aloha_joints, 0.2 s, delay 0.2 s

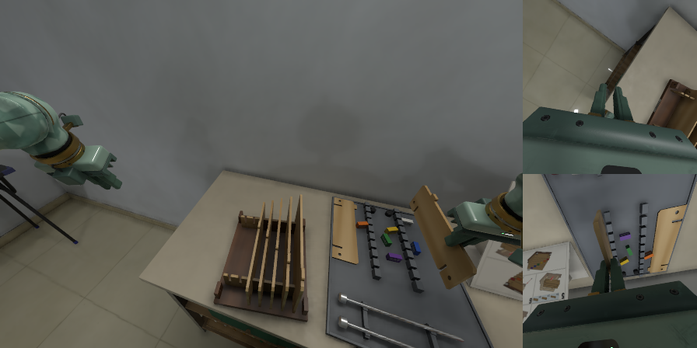R joints 92 93 -84 125 -130 97 20, 393 -438 963, 20 -7 -98, 28 96 -1, 5. L joints 119 73 -103 111 113 -93 70, 507 378 1034, 34 0 -94, 5 -100 1, 14. Torso joints 293. Base. Head 0 39. Camera 170 0 1340, 78 0 -63, 0 -100 0
[2.084, 1.266, -1.802, 1.938, 1.977, -1.631, 1.223, 0.13, 1.605, 1.618, -1.470, 2.185, -2.264, 1.694, 0.356, 0.05, 0.293, 0.000, 0.000, 0.000, 0.002, 0.681]

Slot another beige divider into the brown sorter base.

[2.083, 1.267, -1.803, 1.937, 1.976, -1.629, 1.221, 0.13, 1.758, 1.424, -1.460, 2.330, -2.296, 1.932, 0.532, 0.00, 0.294, 0.000, 0.000, 0.000, 0.002, 0.681]
